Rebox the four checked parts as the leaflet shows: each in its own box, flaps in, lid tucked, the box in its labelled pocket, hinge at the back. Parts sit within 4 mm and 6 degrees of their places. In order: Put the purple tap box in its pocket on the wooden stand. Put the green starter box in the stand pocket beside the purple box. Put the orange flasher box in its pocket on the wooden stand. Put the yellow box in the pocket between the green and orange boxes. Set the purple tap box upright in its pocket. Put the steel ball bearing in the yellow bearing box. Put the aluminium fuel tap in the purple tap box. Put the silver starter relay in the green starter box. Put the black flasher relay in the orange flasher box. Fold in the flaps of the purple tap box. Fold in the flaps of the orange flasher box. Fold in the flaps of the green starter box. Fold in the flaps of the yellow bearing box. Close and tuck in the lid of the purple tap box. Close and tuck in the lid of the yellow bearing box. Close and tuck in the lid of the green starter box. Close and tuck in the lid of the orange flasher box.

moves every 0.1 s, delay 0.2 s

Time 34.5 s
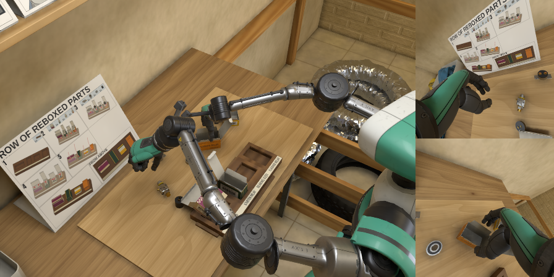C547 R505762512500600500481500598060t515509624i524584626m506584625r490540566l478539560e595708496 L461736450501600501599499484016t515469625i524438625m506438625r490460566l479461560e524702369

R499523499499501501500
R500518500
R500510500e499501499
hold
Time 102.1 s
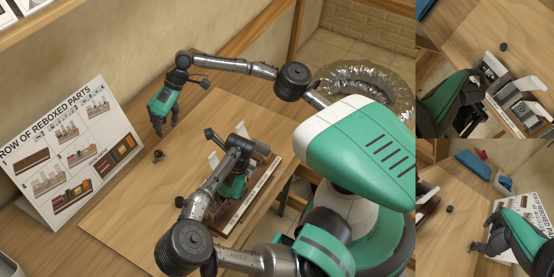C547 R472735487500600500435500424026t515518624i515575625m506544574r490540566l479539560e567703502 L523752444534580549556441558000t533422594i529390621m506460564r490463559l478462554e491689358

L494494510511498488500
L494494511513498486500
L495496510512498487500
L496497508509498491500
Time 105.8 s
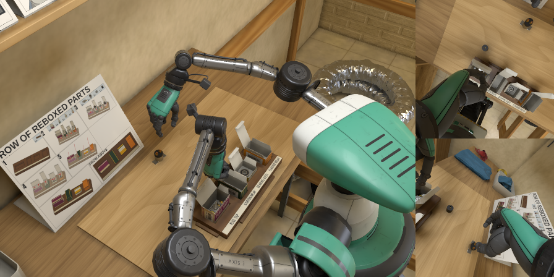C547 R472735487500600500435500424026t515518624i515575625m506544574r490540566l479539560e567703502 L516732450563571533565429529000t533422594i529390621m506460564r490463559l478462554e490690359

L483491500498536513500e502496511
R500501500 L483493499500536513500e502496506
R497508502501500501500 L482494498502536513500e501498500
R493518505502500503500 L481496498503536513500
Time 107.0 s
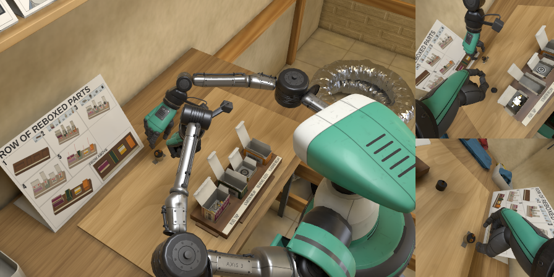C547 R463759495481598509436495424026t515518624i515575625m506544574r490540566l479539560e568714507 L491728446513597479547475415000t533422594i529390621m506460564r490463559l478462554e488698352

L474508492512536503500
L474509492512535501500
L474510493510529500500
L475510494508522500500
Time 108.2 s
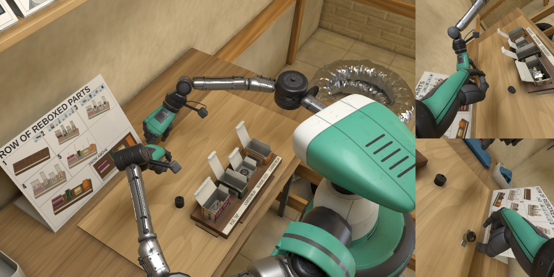C547 R462760495480598509436494424026t515518624i515575625m506544574r490540566l479539560e568715507 L469736442500600501475501403000t533422594i529390621m506460564r490463559l478462554e487713343

R501508500
R501516501
R501523501
R500523501 L500500500
R501521500500499500500
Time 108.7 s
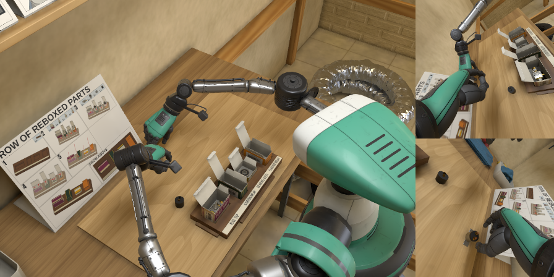C547 R463766496480598509436494424026t515518624i515575625m506544574r490540566l479539560e568717507 L469736442499600501475501403000t533422594i529390621m506460564r490463559l478462554e487713343

R500515500
R500508499
hold
hold
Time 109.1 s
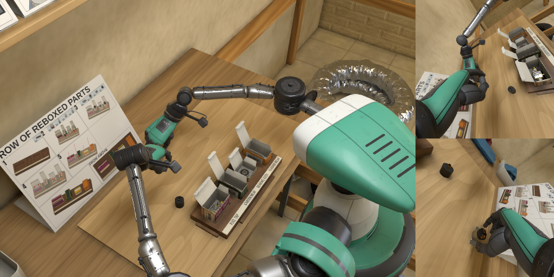C547 R462772496480598509436494423026t515518624i515575625m506544574r490540566l479539560e568721507 L469736442499600501475501403000t533422594i529390621m506460564r490463559l478462554e487713343

Rt500503500i500498500
Rt500506500i500496500
Ri500496500
Rt500505500i500496500
Rt500504500i500496500
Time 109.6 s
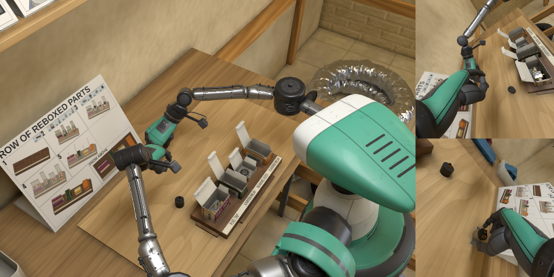C547 R463772495480598509436494423019t515523624i515572625m506543574r490540566l479539560e568721507 L469736442499600501475501403000t533422594i529390621m506460564r490463559l478462554e487713343

Rt500504500i500496500
Rt500499500i500496500
Rt500501500i500499500
Rt500505499i500496499m500500499r500500499l500500499
Rt500507499i500494499m500500497r500500497l500500497
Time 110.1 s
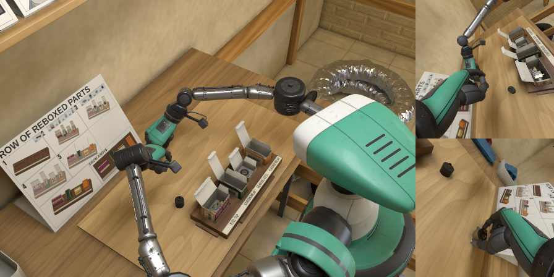C547 R463772495480598509436494423016t515525625i516569626m506543574r490540566l479539560e568721507 L469736442499600501475501403000t533422594i529390621m506460564r490463559l478462554e487713343

R500498500t500504499i500496499
R500492500t500505499i500496499m500500497r500500497l500500498
R500484500m500500497l500501498e501489500
R500476500r499501498
R500471500
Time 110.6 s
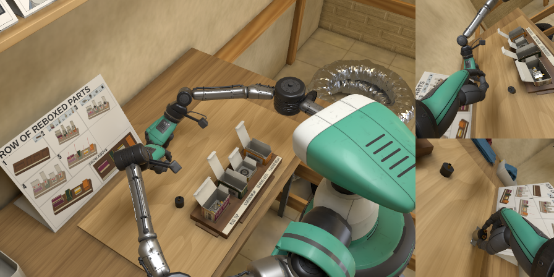C547 R462771495480598509436494423014t515526624i515568625m506544571r491540562l479540556e568720507 L469736442499600501475501403000t533422594i529390621m506460564r490463559l478462554e487713343

R501475500i501495499m500500499r500501499l500500499
R501482500t501507499i501494499m500501498r500501498
Ri501493498l500500498
Rt501508498i501492498m500500497r500501498
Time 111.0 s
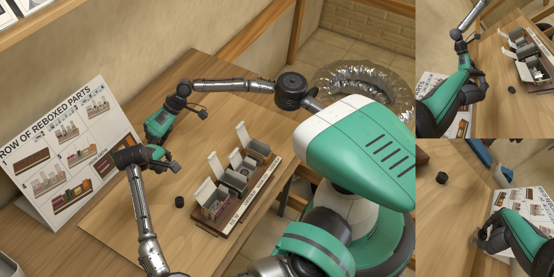C547 R463761495480598509436494423014t515526624i515568625m506544568r490541561l478540555e568715507 L469736442499600501475501403000t533422594i529390621m506460564r490463559l478462554e487713343

Rt500509498m500500497r500501497l500501498
R500499500
Rm500501498l500501498
hold
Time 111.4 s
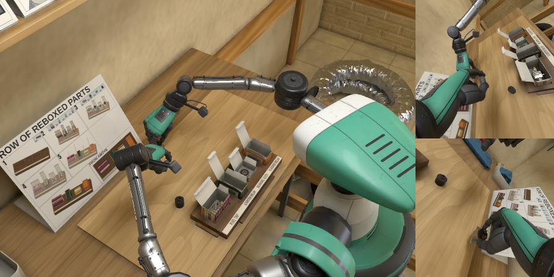C547 R463760496480598509436494423014t515527624i516567625m506544565r490543558l478541553e568715507 L469736442499600501475501403000t533422594i529390621m506460564r490463559l478462554e487713343

R502493498500504500500
R505481496501511500500
R514466492501520500500e525465514
R526454485501530500500e536445514
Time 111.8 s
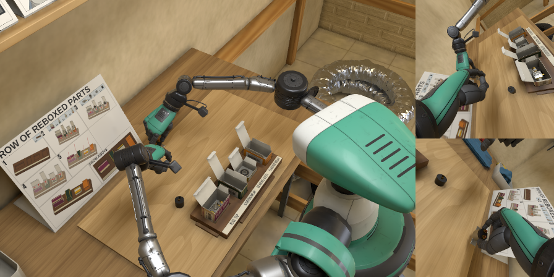C547 R463758495481598510434494425014t515527624i516567625m506545563r490543557l478542551e570712508 L469736442500600501475501403000t533422594i529390621m506460564r490463559l478462554e487713343

R536452478500536501500e541436507
R542456474499537501500e540435496
R545464472499537500500
R548466471499539499500
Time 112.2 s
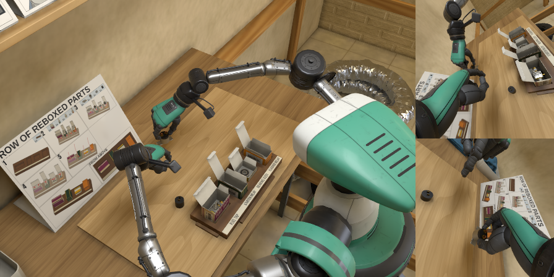C547 R474741489485597518410494458014t515527624i516567625m506545563r490543557l478542551e585690511 L469736442499600501475501403000t533422594i529390621m506460564r490463559l478462554e487713343

R552471468500541499500e525455476
R556477466500541499500e516470480
R557487465500539499500e505485487
R555500467500536499500e496492489
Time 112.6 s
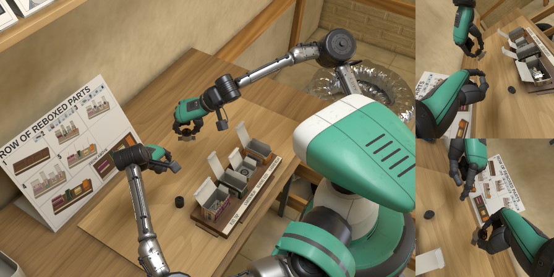C547 R493729477495598521401493509014t515527624i516567625m506545563r490543557l478542551e596671503 L469736442500600501475501403000t533422594i529390621m506460564r490463559l478462554e487713343

R550515470500530499500e489497492
R543531474501520499500e486500493
R534545479500510498500e484503494
R523554486500504498500e480507495
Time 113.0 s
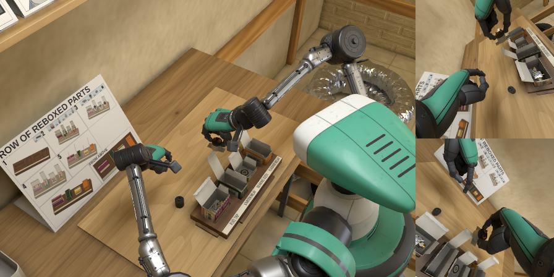C547 R515731465504598521415492552014t515527624i516567625m506545563r490543557l478542551e594669500 L469736442500600501475501403000t533422594i529390621m506460564r490463559l478462554e487713343

R513552492t502509498m500500499r500501499e479509496
R507540496e482509497
R503524498e488506498
R501509499
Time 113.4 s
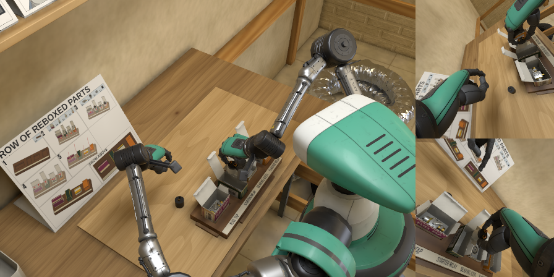C547 R523751460506598521418493557014t515527624i516567625m506545563r490543556l478542551e587672498 L469736442499600501475501403000t533422594i529390621m506460564r490463559l478462554e486713343

R501502499
hold
hold
R499508498499500499500
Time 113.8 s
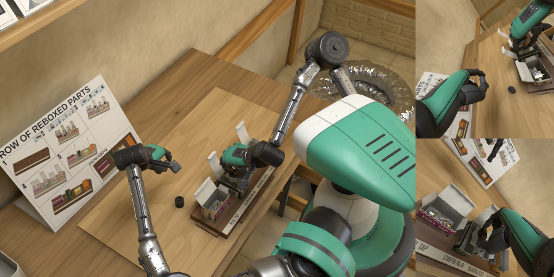C547 R523756459506598521418494557014t516527624i516567625m506545562r490544556l478542551e585673498 L469736442499600501475501403000t533422594i529390621m506460564r490463559l478462554e487713343

R499516497
R500525497
R500528499
R500525499
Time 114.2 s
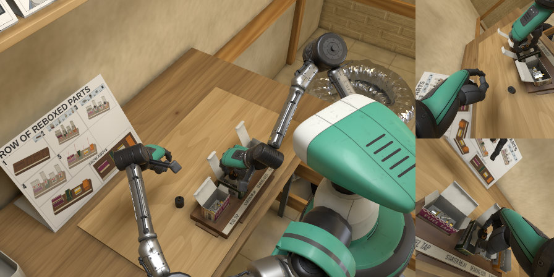C547 R523760459508598520418495557014t516527624i516567625m506545562r490544556l478542551e582675498 L469736442499600501475501403000t533422594i529390621m506460564r490463559l478462554e487713343

R500519500t500507498i500494499e490506497
R501510499t500502500i500498500e495502497
Rt500499500i500501500e499500499
Rt500498500
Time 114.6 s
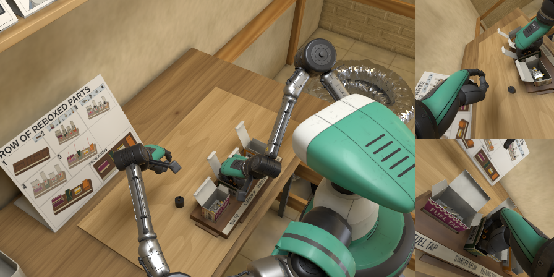C547 R523769458508598520418495557014t516527624i515568625m506545562r490544556l478542551e577678497 L469736442499600501475501403000t533422594i529390621m506460564r490463559l478462554e487713343

R500499500t500498500i500501500
Rt500498500i500502500
Rt500498500
Rt500498500i500501500
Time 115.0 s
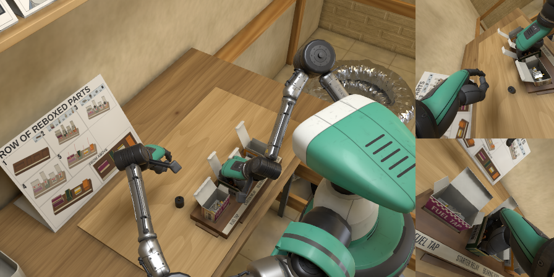C547 R523769458507598520418495557018t515525625i515570625m506545562r490544556l478542551e577678496 L469736442499600501475501403000t533422594i529390621m506460564r490463559l478462554e486713343

Rt500498500i500499500
Rt500497500
R501499500t500496500i500501500
R501493500t500495500
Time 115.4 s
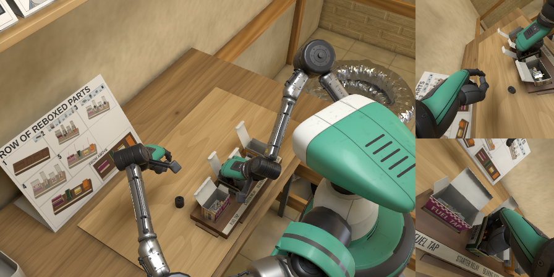C547 R523769458507598520418495557019t515524624i515570625m506545562r490544556l478542551e577678496 L469736442499600501475501403000t533422594i529390621m506460564r490463559l478462554e486713343

R501485500
R500476500i500502500
R500472500m500499503r500499502l500499501
R500475500t500501500i500501500m500499506r500498506l501497503e513490501
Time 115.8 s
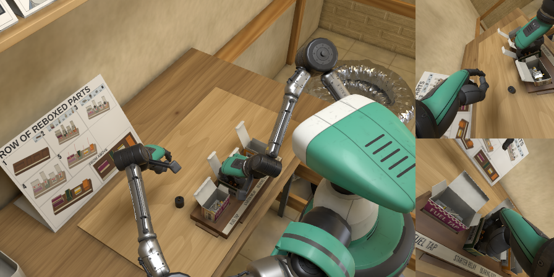C547 R523764458507598520418495557024t515519624i515571625m506545562r490544556l478542551e580676497 L469736442499600501475501403000t533422594i529390621m506460564r490463559l478462554e486713343

R500484500t500501500i500501500r500499504l500499504e509492500
R500492500m500500506r500497504l501499503
Ri500501500m500500506r500498504l500501504
Rr500499505
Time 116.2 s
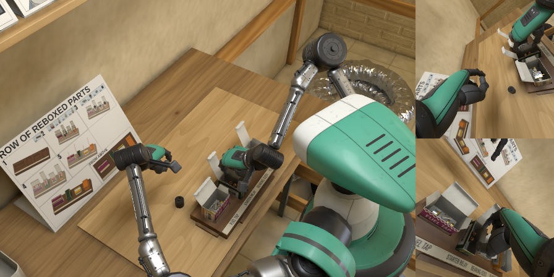C547 R523757458507598520418495557023t515520624i515573625m506544569r490541561l478540555e584673498 L469736442499600501475501403000t533422594i529390621m506460564r490463559l478462554e487713343

Rl500500503
Rm500500501
R500493500
R500482500m500500501
